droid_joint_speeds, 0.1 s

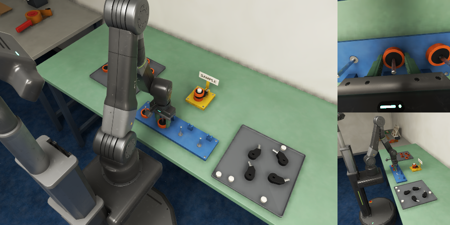R joints -13 33 126 0 22 14, 344 -1 31, 0 0 -100, 2 100 0, 47. Torso joints 498. Base. Camera -233 -420 982, 52 35 -78, 57 -82 1

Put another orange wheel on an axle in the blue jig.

[0.00, 0.00, 0.00, 0.00, 0.00, 0.00, 0.40, 0.000, 0.000, 0.000, 0.00]
